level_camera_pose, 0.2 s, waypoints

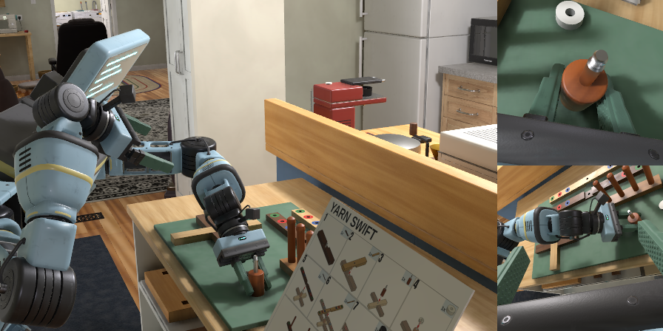R -188 316 1231, 64 50 59, 43 41 -80, 110. L -2 651 1312, 35 66 -66, -89 1 -46, 33. Base. Camera 682, -1 28 96, 100 3 0
R453579558564550559543541420110 L500663578535566434411501454033 B500500500

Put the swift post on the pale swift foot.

L500661578535566434411501454000
